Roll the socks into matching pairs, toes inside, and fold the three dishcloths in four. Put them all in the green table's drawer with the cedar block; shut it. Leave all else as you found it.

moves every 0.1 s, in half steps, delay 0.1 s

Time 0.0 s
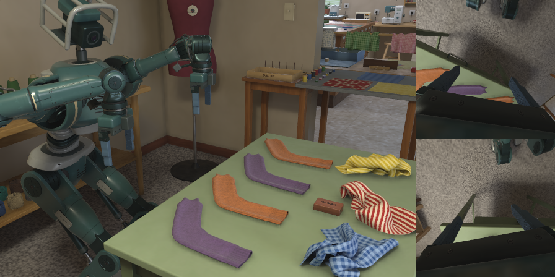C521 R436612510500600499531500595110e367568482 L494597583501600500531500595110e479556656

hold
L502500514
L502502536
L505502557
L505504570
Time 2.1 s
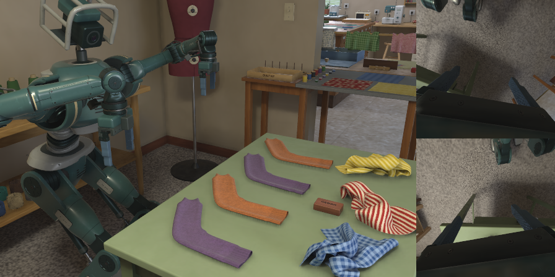C521 R436612511500600499531500595110e367568482 L499602663500600500531500595110e460571722

hold
hold
L500500500
B503501498
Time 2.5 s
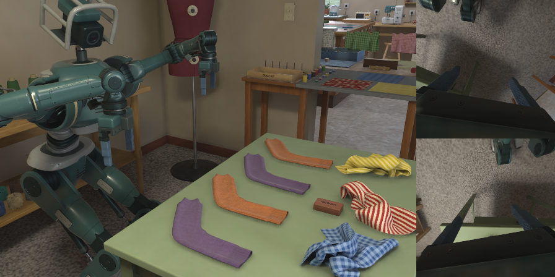C521 R436612510500600499531500595110e367568482 L499602663500600500531500595110e460571722

B512503493
B525505487
B538508480
B548510475
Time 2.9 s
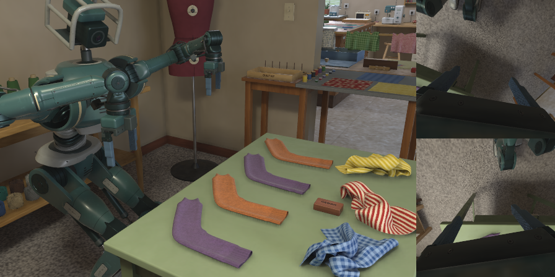C521 R442612507501600499534500594110e372568482 L509602658500600500534500594110e473572718

B556511470
B561512467
B564512466
B565513465
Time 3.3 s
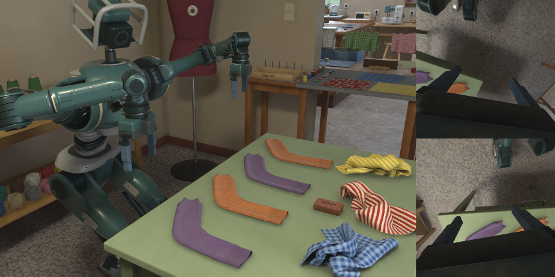C521 R457612498501600499543500590110e385568479 L538602642500600500543500590110e507571706

B563512466
B557511469
B549510473
B540509478
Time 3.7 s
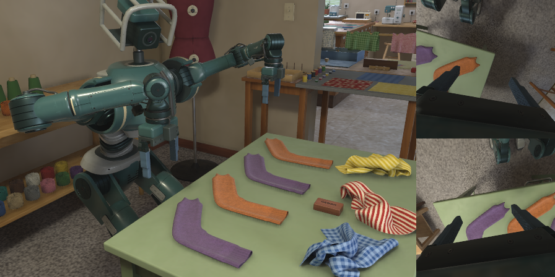C521 R471612488500600499551500586110e397568476 L565602623500600500551500586110e540571690

B530506484
B517503491
hold
hold
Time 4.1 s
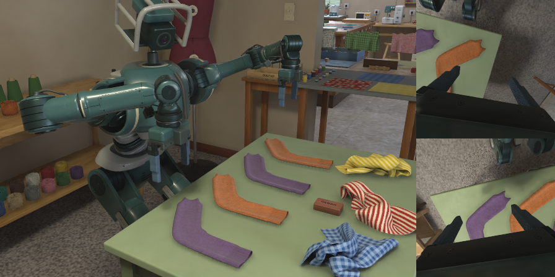C521 R475612484500600499554500584110e401568474 L574602616500600500554500584110e551571683

hold
hold
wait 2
E505506
E525526
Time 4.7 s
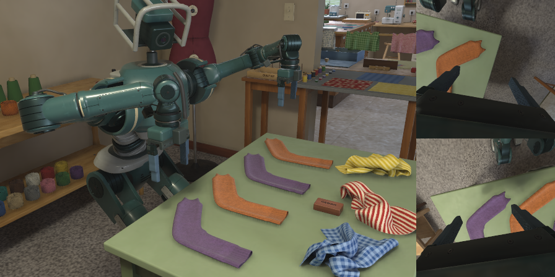C521 R475612484500600499554500584110e401568474 L573602616500600500554500584110e551571684

E553555
E577580
E583587
E566569
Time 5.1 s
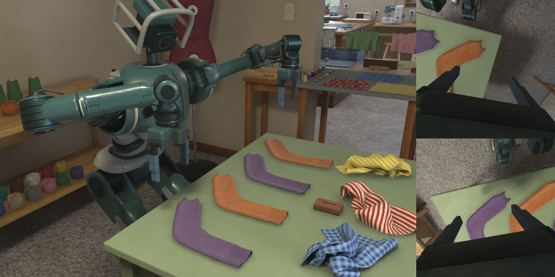C521 R475612484500600499554500584110e401568474 L573602616500600500554500584110e551571684

hold
hold
hold
hold
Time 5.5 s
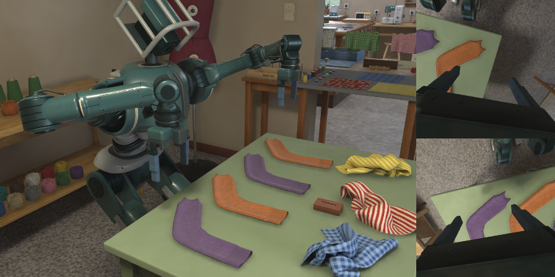C521 R475612484500600499554500584110e401568474 L574602616500600500554500584110e551571684

hold
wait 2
B502502500
B510509500
B520518500
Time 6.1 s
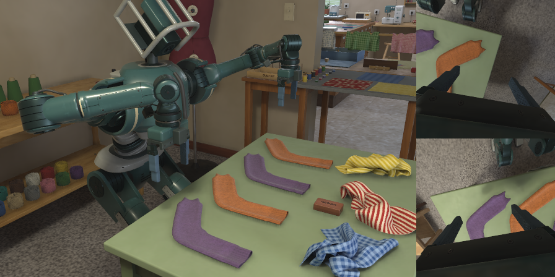C521 R476612484500600499554500584110e403568475 L574602617500600500554500584110e552571684

B528524500
B531527500
B528524499
B520518499
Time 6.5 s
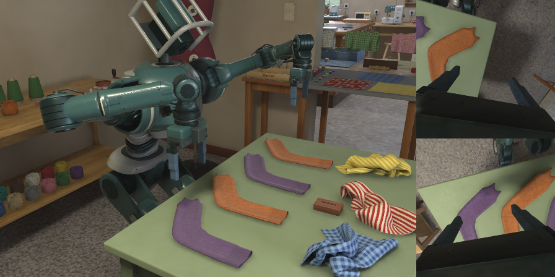C521 R491612487500600499554500584110e418568477 L589602619500600500554500584110e568571686

B509508500
hold
hold
hold
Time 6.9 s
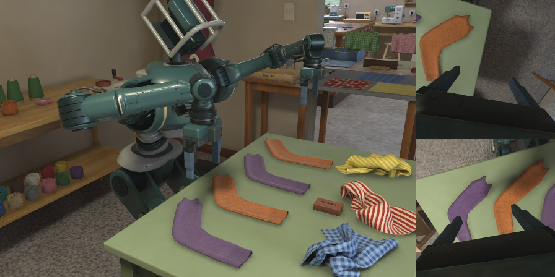C521 R496612487500600499554501584110e421568477 L594602619500600500554500584110e571571687

hold
hold
R532500517499500498495 L494504499500496500496
R568500535498500497490 L491510497500490500491
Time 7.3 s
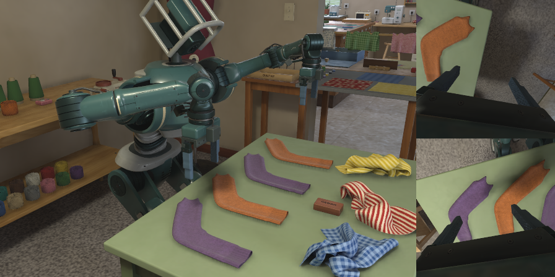C521 R498612488501600499554500584106e423566477 L593602619500600500553500585109e571572687

R583502544498500497500 L488514496500488500500
R580502544498500497495 L484514494500488500496
R577502543497502495500e579456509 L481514493500490500500
R579504545497502495495e580458513 L481518493500490500496
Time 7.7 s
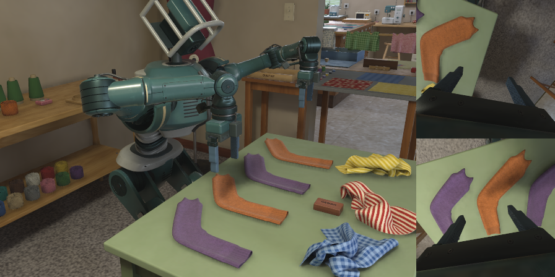C521 R515613498503600497554501584095e441556477 L590605618500600500546500589097e571572687

R577504543e581468515 L481520493500490500500
R575504542500500496495e577476517 L478518492500488500495
R572506542498500494500e574480519 L477520491500488500500
R570506543498500494495e572484523 L476520492498490501496
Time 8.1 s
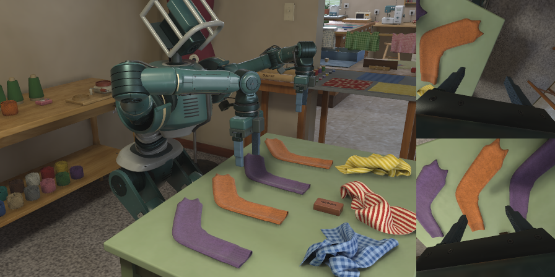C521 R531614507506600496554500584085e458550481 L586609616501600500538499592088e571573687

R570506543497500495500 L476522492498490501500
R568506542497500495495 L476522492500488500495
R566506543 L475522490500488500500
R564508544500500496495 L475522490500490500496
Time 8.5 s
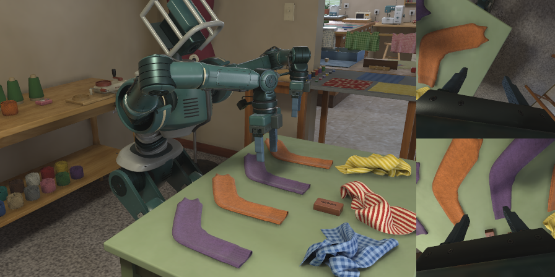C521 R545615516509599494554500584075e473549487 L581614614500600500531500595079e571574687

R561508544498500494500 L475524490500490500500
R560508545497500495496e557496537 L475524490500488500495
R557510544498500497500e558496541 L475522490501488502500
R557512544498500497496 L475522490501490502496
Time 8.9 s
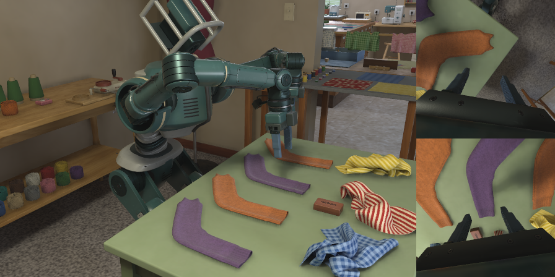C521 R558617526511599492554500584066e486548495 L576619612500600500522500597070e572575686

R556512543 L475524490500490500500
R555512545498500497497 L475524490500488500496
R554516546 L475522490498488501500
R552518545500500496496 L476520492498490501495
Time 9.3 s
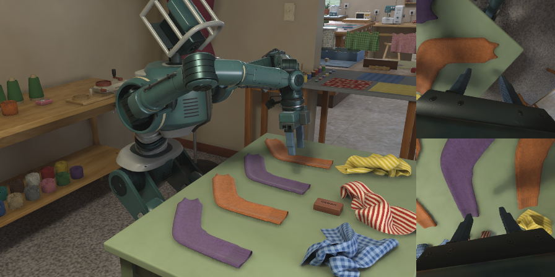C521 R569620535513599491554501584059e497551504 L570624610500600500514500599062e573576685

R551520543 L477520491500490500500
R550520544498500497496 L478520492500490500496
R550522544 L480518491500488500500
R547522544498500497497 L481516493500488500495
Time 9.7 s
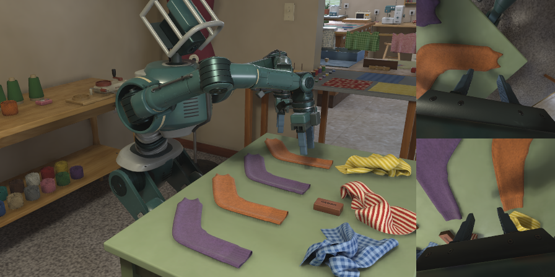C521 R580624545515598490555500584051e507556514 L566628608500600500507500600053e574576683

R546522542 L481516493500490500500
R544524543500500496496e537524554 L484516494500490500496
R544526546e532524558 L485514495500488500500
R539524542498500497500 L488510496500490500500
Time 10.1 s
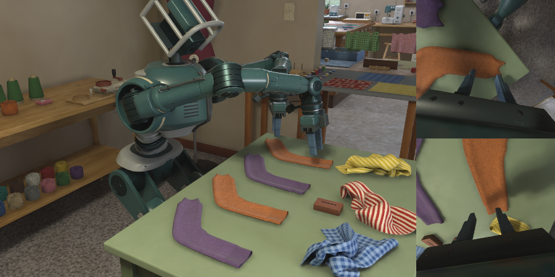C521 R589629554517598489555500584044e515561525 L562631607500600500498500600044e575577681

R525514524 L493506497500494500500
hold
R502500499
hold
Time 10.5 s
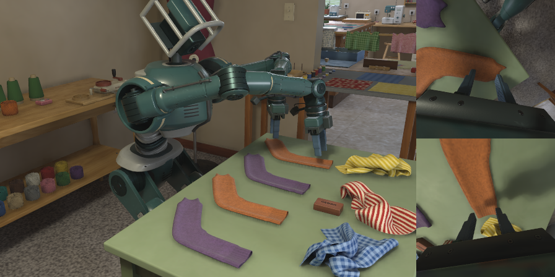C521 R593631557518598488555500584044e517564530 L561632607500600500496500600044e576577680

R500502500
R500506500 L500506500e499496503
R501512502 L500512500e500498500
R500518504 L500518500e501504502
R500522504 L498522501e502508499
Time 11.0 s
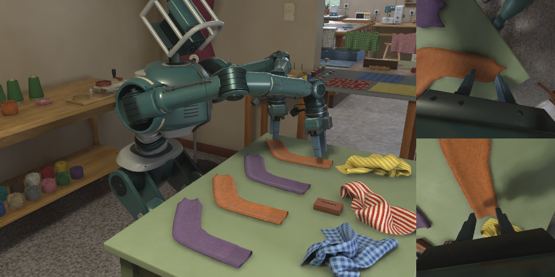C521 R593633557518598488555500584044e517565530 L561634607500600500496500600044e576577680

R500524504 L498524501e501508502
R500524504 L500524500
R502520503 L500520500
R502516503 L500516500
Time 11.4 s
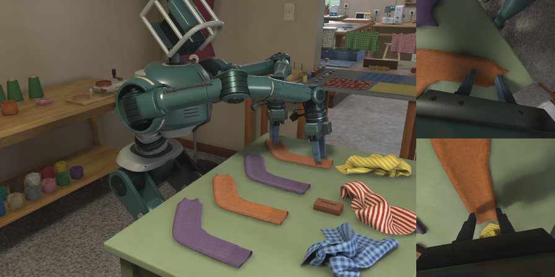C521 R593638558518598489554500584044e518567530 L561639607500600500496500600044e576579680

R501510502
hold
L500506500
hold
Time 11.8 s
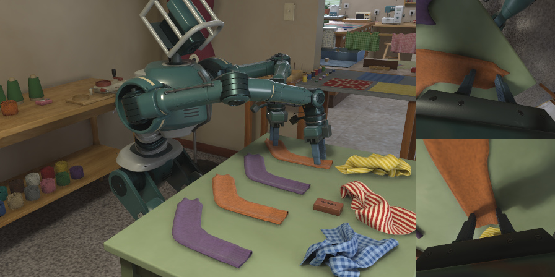C521 R593640559518598489554500584044e518568531 L561640607500600500496500600044e576579680

R500500500
R499502498
R498506497
R498508494
R498508497
R499504498
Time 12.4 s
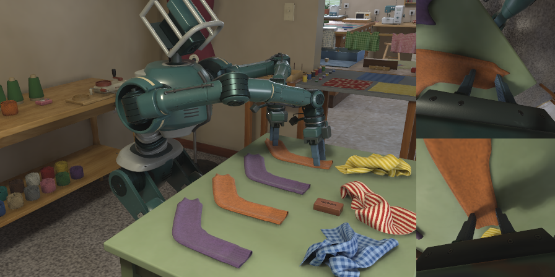C521 R593641558518598489554500584044e518568530 L561640607500600500496500600044e576579680

hold
hold
R499504498501500502494 L500506500500500500494
hold
L500506500501500502500
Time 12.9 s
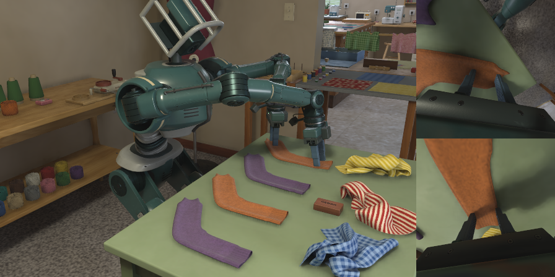C521 R592641558518598489554500584040e518568530 L561640607501600499496501600038e576579680

hold
hold
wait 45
R501504502500500500493 L499506503500500500494
hold
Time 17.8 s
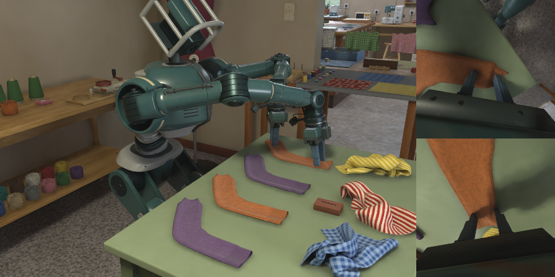C521 R592641558517598489554500584038e518568530 L561640607500600500496500600038e576579680

hold
L500506500501500502497
hold
hold
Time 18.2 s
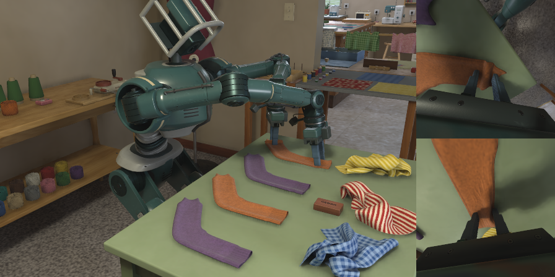C521 R592641558518598489555500584031e518568530 L561640607500600499496501600029e576579680

R500504500500500500494 L500506500502500499496
hold
L501506502501500502500
hold
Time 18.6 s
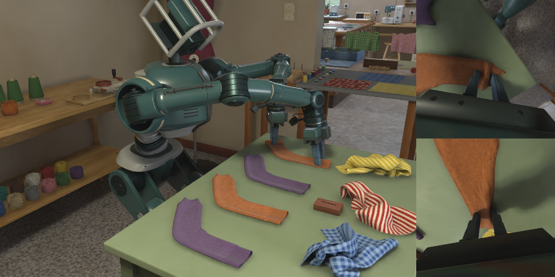C521 R592641558518598489555500584025e518568530 L561640607501600500496500600025e576579680

hold
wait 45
R500504500500500500494 L501506502502500499493
hold
hold
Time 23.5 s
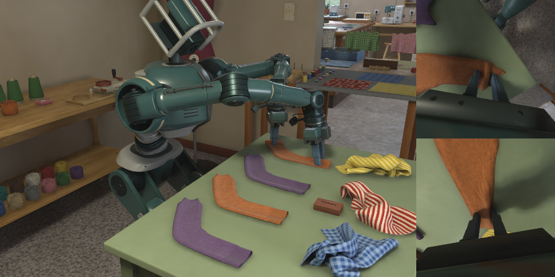C521 R592641558518598489555500584021e518568529 L561640607501600500496500600020e576579680

R502504499500500500497
hold
L498506501501500502500
R500504500500500500496 L498506501501500502494
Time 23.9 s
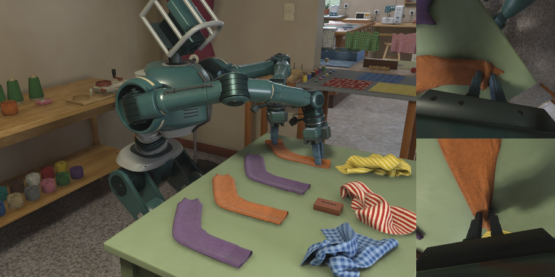C521 R592641558518598489555500584017e518568529 L561640607501600500496500600019e576579680

hold
hold
L501506502500500500497
hold
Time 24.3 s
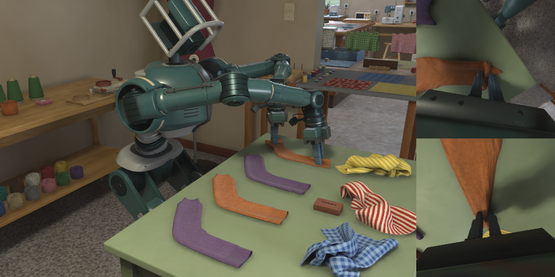C521 R592641558518598489555500584013e518568529 L561640607500600500496500600011e576579680

hold
R500504500501500502496 L499506503501500502497
hold
hold
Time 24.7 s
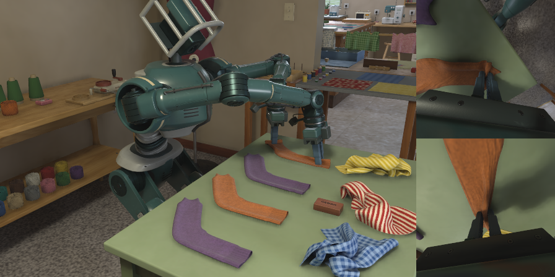C521 R592641558518598489555499584008e518568529 L561640607500600499496501600006e576579681

R501504502498500501497
hold
R500504500500500500504
hold
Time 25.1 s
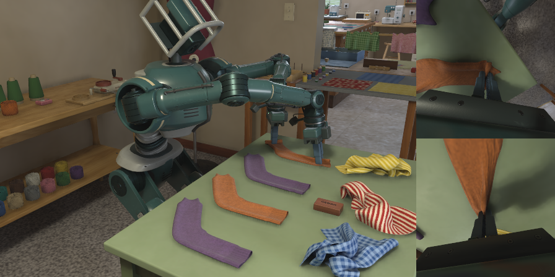C521 R592641558517598488555500584004e518568530 L561640607500600499496501600006e576579681

R502504499500500500495 L501506502503500501495
hold
hold
hold
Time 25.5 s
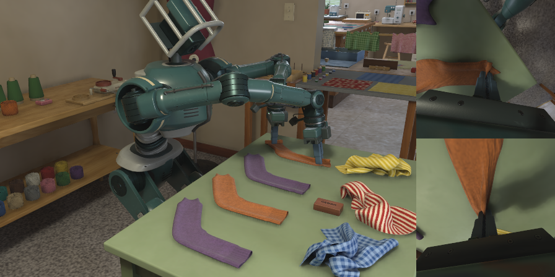C521 R592641558518598489555500584003e518568530 L561639607500600500496500600003e576579680

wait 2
R500502500 L498504501
R500500500 L498500501
R502494499 L499494503
R500484500 L501486502
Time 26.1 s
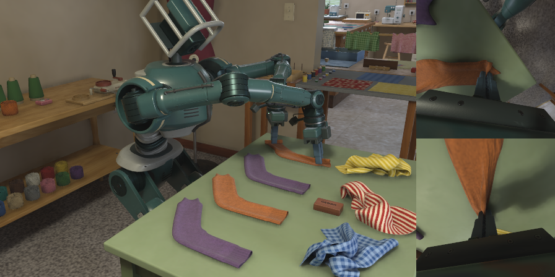C521 R592640558517598489555500584003e518568530 L561639607500600500496500600003e576579680

R500476500 L500478500
R500470500 L500472500
R500466500 L500466500
R500460500 L500460500
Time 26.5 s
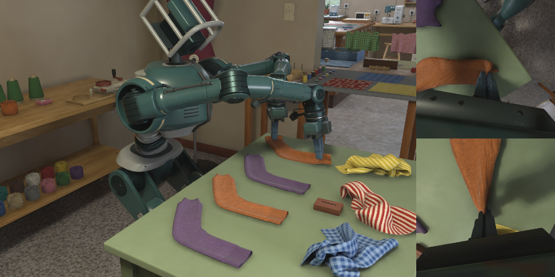C521 R592634558518598489555500584003e517565530 L561633607500600500496500600003e576577680

R500466500 L500466500
hold
hold
L500500500
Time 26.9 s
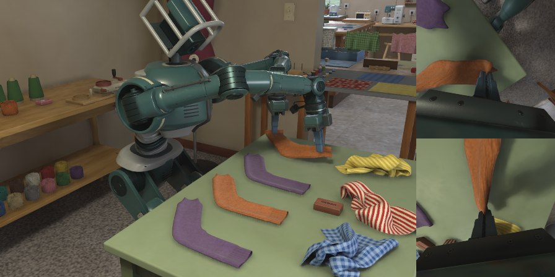C521 R592630558517598489555500584003e517563530 L561629607500600500496500600003e576576680

R500500500
R498494497 L498494497
R495482492 L495482492
R491468487 L493470485
R488462481 L490464480
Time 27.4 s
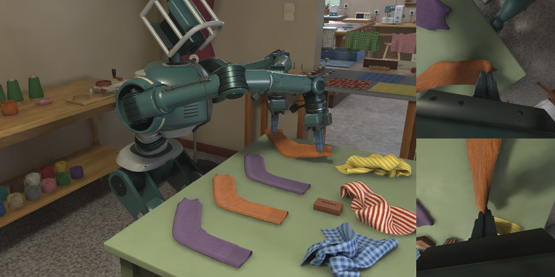C521 R592627557518598489555500584003e515561528 L561626606500600500496500600003e576574678

R486464478 L486466478e507472474
R485472476 L483472478
R481482474 L483482473
R478492469501500502500 L479494468
